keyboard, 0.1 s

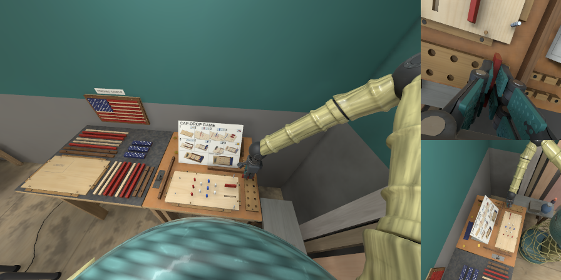R 224 744 428, -1 100 1, 11 -1 99, 7. Base. Camera 1684, 0 72 69, 100 0 0

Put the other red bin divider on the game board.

> a16 s16 x7
